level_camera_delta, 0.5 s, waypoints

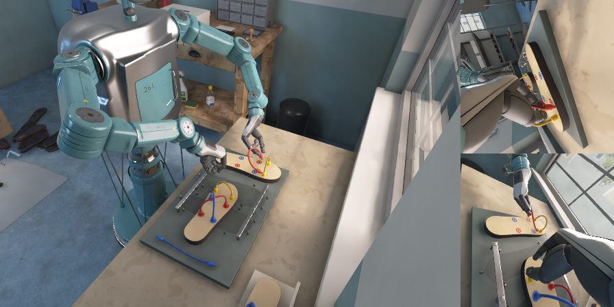R -33 710 730, 0 100 0, 98 0 22, 10, tips 15 29 124, 16 64 126, 6 44 74. L 141 740 871, 51 52 -68, 83 -11 54, 0, tips 15 -36 124, 16 -58 126, 6 -44 74. Base. Camera 817, 2 65 76, 100 -3 0

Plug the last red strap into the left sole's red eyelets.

R501499501500500500499t500500500i500500500m500500500 L494502499t500492500i501509499m500500500 B500499500
